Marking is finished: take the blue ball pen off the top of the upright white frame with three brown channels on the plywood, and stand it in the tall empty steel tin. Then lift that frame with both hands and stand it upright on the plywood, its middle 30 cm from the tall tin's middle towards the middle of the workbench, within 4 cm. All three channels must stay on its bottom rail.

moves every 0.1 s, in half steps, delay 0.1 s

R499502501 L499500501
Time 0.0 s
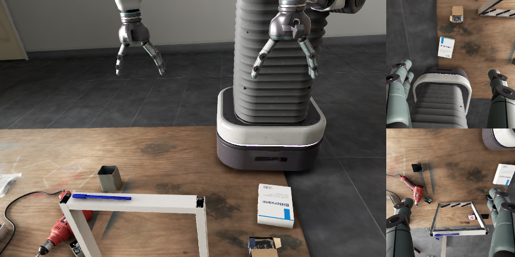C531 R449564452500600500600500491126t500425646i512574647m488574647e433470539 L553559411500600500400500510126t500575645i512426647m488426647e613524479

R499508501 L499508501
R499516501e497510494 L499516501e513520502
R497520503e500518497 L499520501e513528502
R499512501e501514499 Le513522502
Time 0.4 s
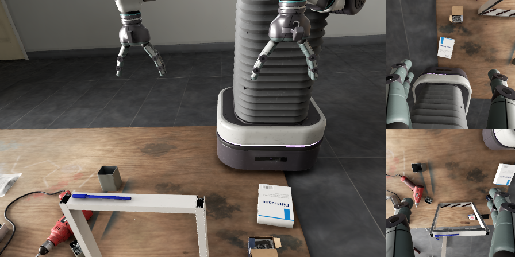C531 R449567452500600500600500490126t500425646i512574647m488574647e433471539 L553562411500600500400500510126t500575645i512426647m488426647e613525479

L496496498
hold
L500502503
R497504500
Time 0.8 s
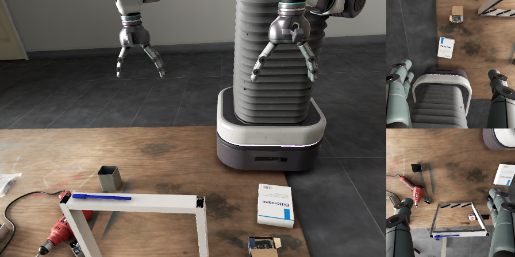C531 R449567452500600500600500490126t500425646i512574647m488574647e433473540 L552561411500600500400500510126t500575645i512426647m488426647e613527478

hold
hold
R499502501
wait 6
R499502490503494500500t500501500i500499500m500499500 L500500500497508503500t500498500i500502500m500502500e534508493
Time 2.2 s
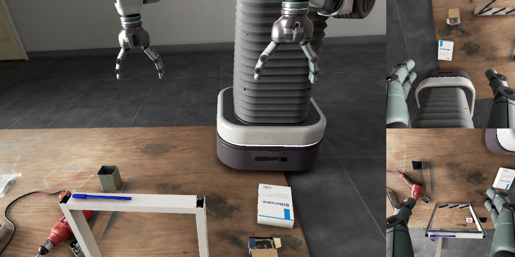C531 R450567448498600503600502500118t500432646i512567647m488567647e429470532 L554562410497600496402497520118t500568646i512433647m488433647e619528476

R491500478506482503500t500507500i500489500m500489500e480458431 L506502497494522505500t500493500i500511500m500511500
R494500481504484502500t500506500i500489500m500489500e498510469 L506500497493518504500t500495500i500511500m500511500e544504497
R498502480506484500500t500506500i500488500m500488500e509546489 L506498495493518504500t500495500i500511500m500511500
R501500475506482500500t500506499i500489497m500489497e515562486 L507500493494522505500t500494500i500511500m500511500
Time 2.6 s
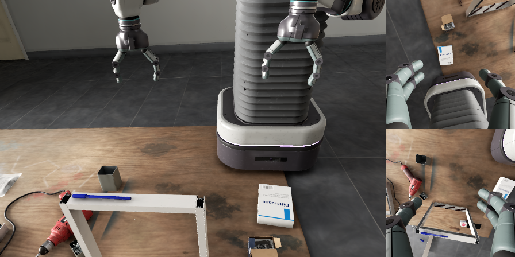C531 R449567442495600508599504515094t500442646i512553647m488553647e425464519 L556561409491599492408494538094t500558646i512447647m488447647e626529475

R500500465508474503500t500507500i500489493m500489493e523582478 L512502492491530508500t500492500i500511500m500511500
R502502449513464505500t500508500i500488487m500488487 L516502491487540512500t500491500i500504500m500504500
R502500443513460505500t500509498i500488487m500488487 L517500489485544514500t500491500i500505500m500505500
R502500443513462505500t500509494i500489490m500489490e526560434 L516500488487544512500t500491500i500504500m500504500
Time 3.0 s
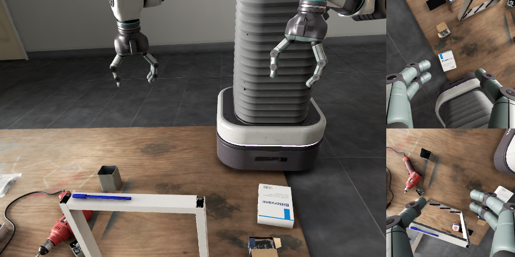C531 R449567433491599514594503535071t500450646i512538640m488538640e429480514 L558561407482598488419493559075t500550646i512458647m488458647e635530474

R502500443513460505500t500509491i500490496m500490496 L517498486485546514500t500496500i500500499m500500499
R501500442513460505500t500510488i500491499m500491499 L517500486485546514500t500492499i500510499m500510499
R502500443513462505500t500511489i500488500m500488500 L519500488487544512500t500499500i500501500m500501500
R500500445514462506500t500509493i500493500m500493500 L516498488487544512500t500493499i500506500m500506500
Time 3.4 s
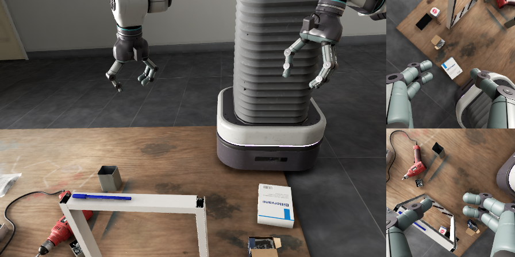C531 R450566421483596520579501562046t500462637i512525631m488525631e435490501 L562560403468594486445494583064t500542646i512461646m488461646e648528473

R502502446514460506500t500507496i500494499m500494499 L516500488485544514500t500499500i500497500m500497500
R500502448513462505500t500506499i500496499m500496499 L517500486487544512500e570478490
R500502453511468503500t500506500 L515500489488538511500i500497500m500497500e563476488
R501502463508474503500t500507500i500498500m500498500 L510500490490530510500t500501500e548480493
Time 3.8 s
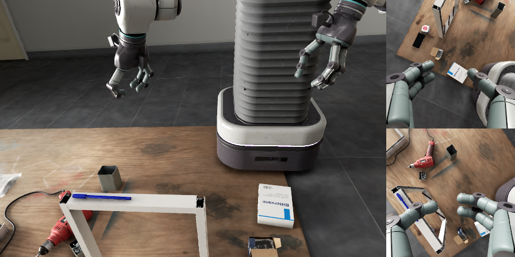C531 R450566409472593524558496582028t500473629i512517631m488517631e441496488 L566560401455589489476499597058t500538645i512463646m488463646e659525470

R499504476506480503500t500506500 L506502495493522507500
R499504484504486502500t500505500 L504500496496514504500
R499502493t500505500 L501502499499508501500
Rt500502499i500498499m500498499 L500502500
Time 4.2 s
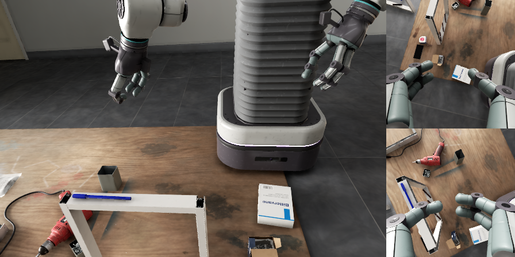C531 R450566403467591524545493589019t500479629i512515630m488515630e444497481 L568560399449586492492504600060t500539645i512462646m488462646e664523468

Rt500506497i500494498m500494498
Rt500501499i500499499m500499499
Rt500505498i500496499m500496499
Rt500499502i500503501m500503501
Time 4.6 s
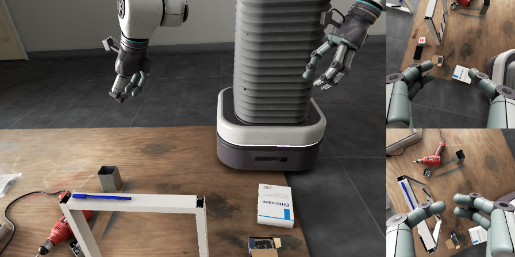C531 R450565402467591524544492590009t500485627i512512629m488512629e444497481 L568560399448585493494504600060t500539645i512462646m488462646e664522468

R499506501 L497504503
L496504504
hold
R499504501
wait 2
R498510504 L499510501e514506509
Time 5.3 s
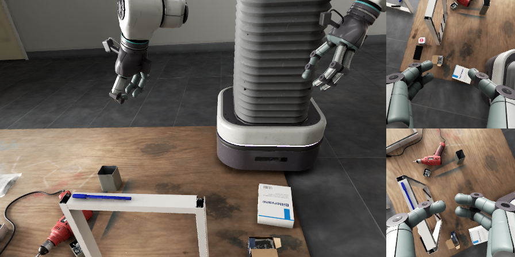C531 R450566402467591524544492590014t500484629i512515630m488515630e444497481 L568560399448585493494504600060t500539645i512462646m488462646e664523468

R498526504e503524489 L500526503e508526512
R498544504501500499500e498544486 L498544504503500500500e507550513
R499556501e495554483 L497554503e507562510
R500562500501500499500e495558483 L497560503e507566510
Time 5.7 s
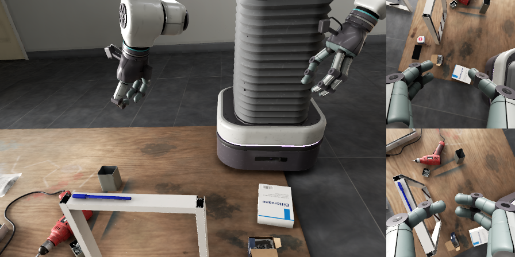C531 R450571403467591525544492589014t500484630i512515630m488515630e443501481 L568565399448585494494503600060t500539645i512462646m488462646e663528469

R499554501e494556484 L499552501500500500500e508562509
R499542501e492552485 L500542503e510558505
R500536500e491548487 L499534501e510556502
R499536501e489548485 L499536501e508556500
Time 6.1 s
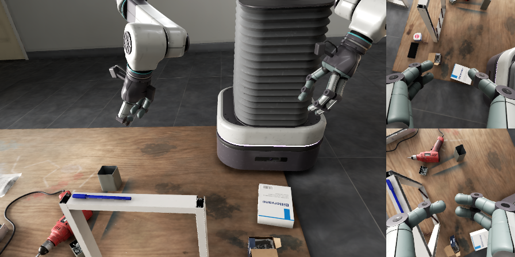C531 R450583403467591525544491589014t500484630i512515630m488515630e440513480 L568577400448585495494502600060t500539645i512462646m488462646e662543470

R499538501500500500500e490550485 L497538500e507560502
R499532499e488548484 L497530500e504560502
R499518498497500500500e487542485 L499518498497500500500e503558500
R497500497e492522488 L497500497e504532502
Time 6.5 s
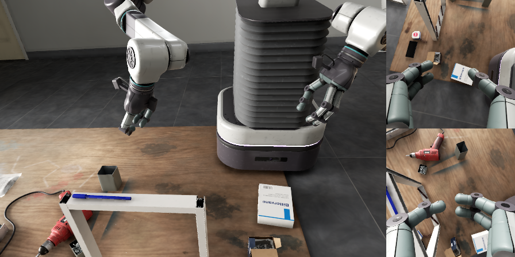C531 R450591403467591525544491589014t500484630i512515630m488515630e437522479 L568585400448585495494502600060t500539645i512462646m488462646e660557469

hold
L498496501
hold
hold
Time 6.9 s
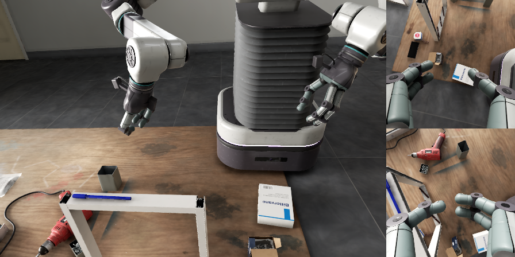C531 R450590402467591523544493590014t500484630i512515630m488515630e435523479 L568583399448585493494504600060t500539645i512462646m488462646e659561469

R498510491503494500500
R496512480504488502500
R494516468505482503500
R492518460508478503500
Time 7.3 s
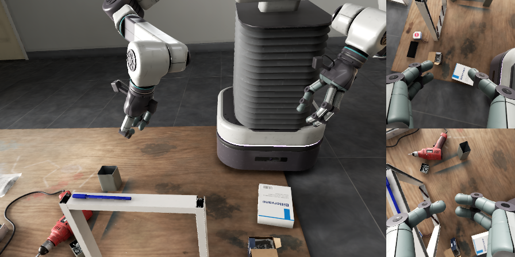C531 R449591400465591524540491591014t500484630i512515630m488515630e436525477 L568584399448585494494504600060t500539645i512462646m488462646e659561469

R491522450510472502500
R490524442511468504500
R491524440511468504500
R492524441511468504500
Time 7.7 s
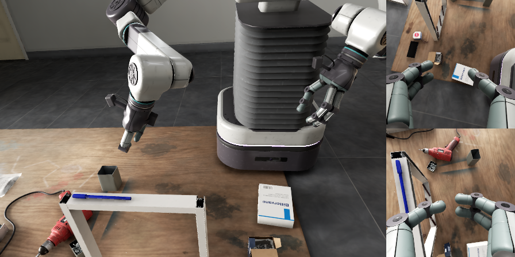C531 R447595389458588523521485596014t500484630i512515630m488515630e441528467 L568584399448585494494504600060t500539645i512462646m488462646e659561469

R491524440511466504500
R489526441511466504500
R491530440510468505500
R491534440510468505500
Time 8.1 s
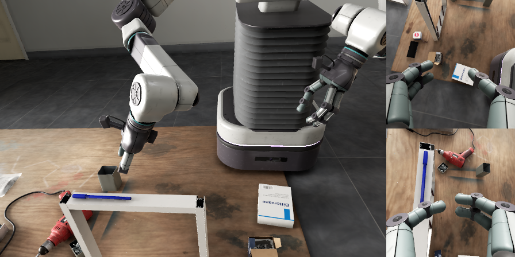C531 R445600376451585520498476597014t500484630i512515630m488515630e448530456 L568584399448585494494504600060t500539645i512462646m488462646e659561469

R491538447508472503500
R492540454507478502500
R496536467503486500500
R499528480500492500500
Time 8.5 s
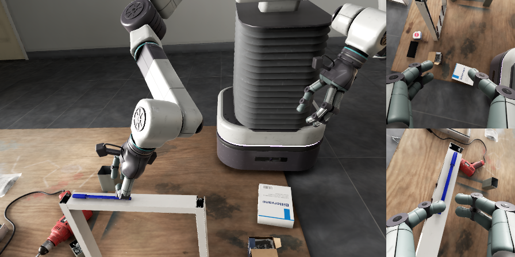C531 R443606365445582516481469593014t500484630i512515630m488515630e458531445 L568584399448585494494504600060t500539645i512462646m488462646e659561469

R498516491500496500500
hold
hold
hold
R500506503
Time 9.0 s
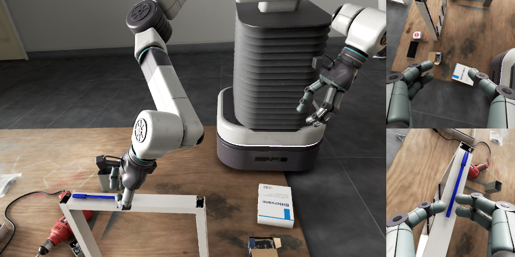C531 R443611360444582514476468592014t500484630i512515630m488515630e461531443 L568584399448585494494504600060t500539645i512462646m488462646e659561469

R501510504
R501512507500502500500
R501510507
R502510506
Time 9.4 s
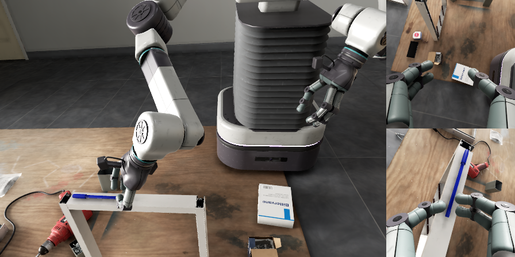C531 R443612361444582514476468592014t500484630i512515630m488515630e461532443 L568584399448585494494504600060t500539645i512462646m488462646e659561469

R502512506500502500500
R501512507
R500512506
R500512503
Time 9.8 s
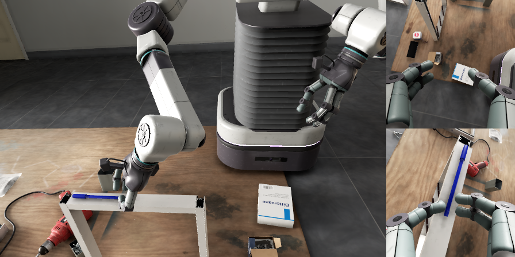C531 R444614362444582515478468592014t500484630i512515630m488515630e462533443 L568584399448585494494504600060t500539645i512462646m488462646e659561469

R500512503
R500512503
R501514502
R501514502
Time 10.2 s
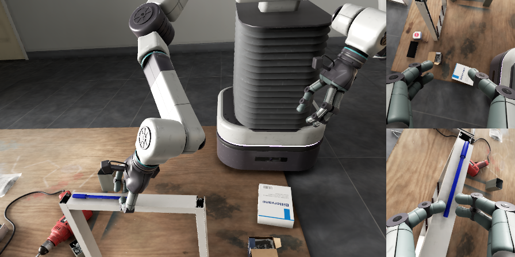C531 R444616363444582515478468592014t500484630i512515630m488515630e463533443 L568584399448585494494504600060t500539645i512462646m488462646e659561469

R498514501
R498500501 L498500501
hold
hold
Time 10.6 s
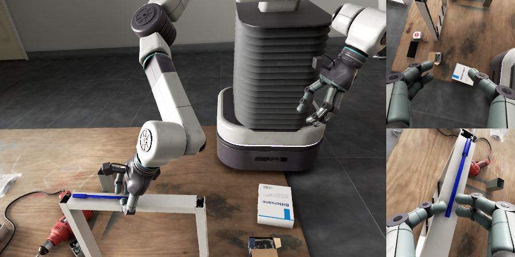C531 R444617363444582515478468592013t500485629i512515630m488515630e463534443 L568584399448585494494504600060t500539645i512462646m488462646e659561469

hold
hold
hold
R500504500499502498500
R500506500
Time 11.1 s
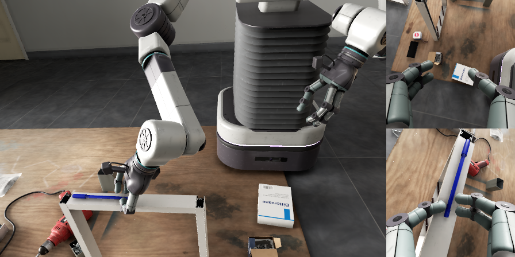C531 R444617363444582515478468592014t500484630i512515630m488515630e463533443 L568584399448585494494504600060t500539645i512462646m488462646e659561469

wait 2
Rt500503500i500498500m500498500
Rt500505500i500496500m500496500
Ri500496500m500496500
Rt500504500i500496500m500496500
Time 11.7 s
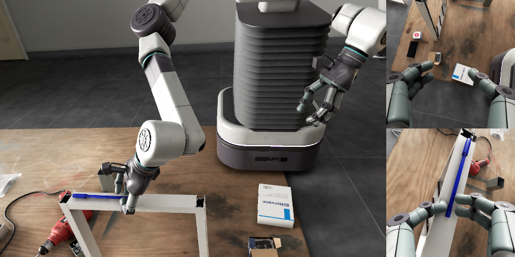C531 R444617363445582515478468592010t500487629i512513630m488513630e463534443 L568584399448585494494504600060t500539645i512462646m488462646e659561469

Ri500496500m500496500
Rt500503500i500496500m500496500
Rt500503500i500495500m500495500
Rt500499500i500495500m500501500
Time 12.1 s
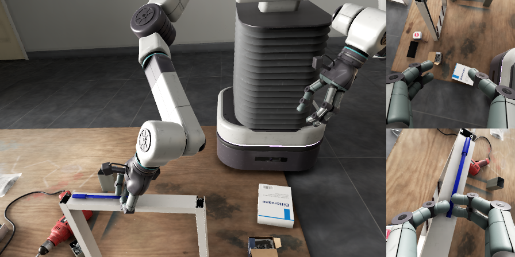C531 R444617363445582515478468592002t500490629i512509630m488509630e463534443 L568584399448585494494504600060t500539645i512462646m488462646e659561469

Rt500502498i500499499m500497498
Rt500506495i500498497m500495496
Rt500509494i500496496m500492496
hold
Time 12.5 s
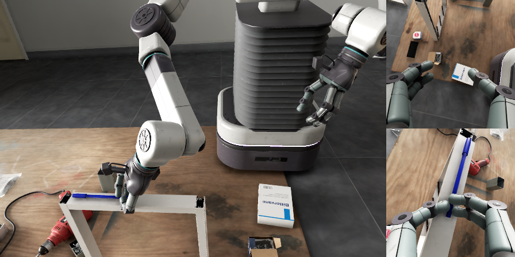C531 R444617363445582515478468592000t500491629i512505629m488509630e463534443 L568584399448585494494504600060t500539645i512462646m488462646e659561469

Rm500491496
Ri500498500m500490495
Rt500508495i500498500
Rm500489494
